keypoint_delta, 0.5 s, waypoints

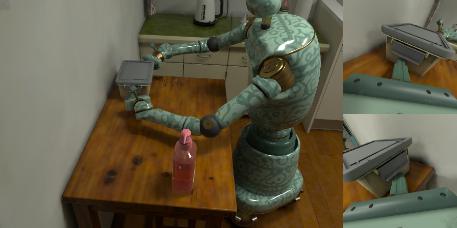R -161 820 1467, -69 25 -68, -70 1 71, 0. L -176 816 1215, -35 23 91, 93 -1 36, 0. Base. Camera 1618, 1 60 80, 100 -1 0

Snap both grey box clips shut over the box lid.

R500487500 L500488500499499499499499499 B500500500
